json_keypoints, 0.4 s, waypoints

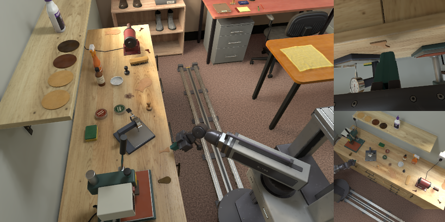R 502 -266 49, 72 0 -70, 0 100 0, 0. Base. Camera 615 333 1077, -8 -64 -76, -99 15 -2
{"arm": {"points": [416.3, -265.5, 132.3, 502.3, -276.0, 48.7, 502.3, -256.0, 48.6]}, "base": [0.0, 0.0, 0.000]}

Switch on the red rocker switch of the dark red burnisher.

{"arm": {"points": [416.6, -265.9, 133.0, 502.3, -276.4, 49.1, 502.4, -256.1, 49.1]}, "base": [0.0, -98.7, 0.000]}
